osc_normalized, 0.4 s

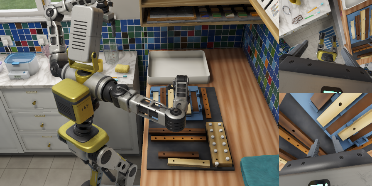R 318 -392 80, 1 0 -100, 99 13 1, 41. L 322 111 427, 0 0 -100, 0 -100 0, 110. Base. Camera -727 -1005 1132, 61 52 -60, 62 -78 -6

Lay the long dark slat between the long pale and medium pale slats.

[-0.242, -0.084, -0.009, -0.004, 0.003, 0.441, 0.24, 0.000, 0.000, 0.000, 0.000, 0.000, 0.000, -1.00, 0.000, 0.000, 0.000]
